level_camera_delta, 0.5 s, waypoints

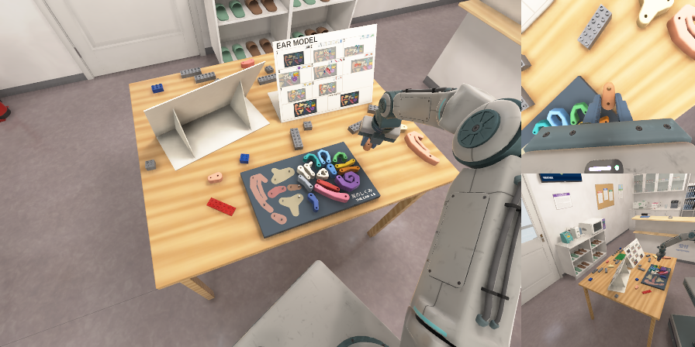R 375 694 556, 6 98 19, 95 0 -30, 25. Base. Head 48 58. Camera 788, 0 85 53, 100 0 0

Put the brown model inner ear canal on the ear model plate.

R377499438500565500490 B500500500 E499500
